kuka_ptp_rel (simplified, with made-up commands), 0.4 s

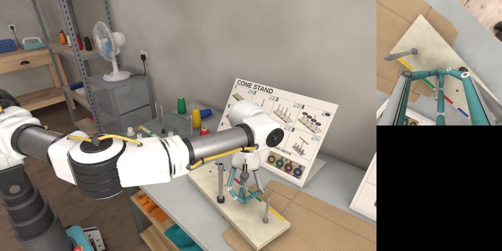R joints 94 76 -91 57 -89 87 66, 530 -649 44, 2 1 -100, -10 100 1, 0, tips 0 -8 198, 3 -2 198, 1 5 198. Torso joints 285. Base. Camera 73 -961 630, 55 67 -50, 75 -66 -6

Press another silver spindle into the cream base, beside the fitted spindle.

PTP_REL {A1 0.05, A2 0.11, A3 0.01, A4 0.20, A5 -0.03, A6 0.02, A7 0.09}
GRIP(26.2)
SET_thumb({thumb_x 0.0, thumb_y -10.8, thumb_z 1.7})
SET_index({index_x 15.5, index_y 8.2, index_z 2.4})
SET_middle({middle_x -17.7, middle_y 7.9, middle_z 2.9})
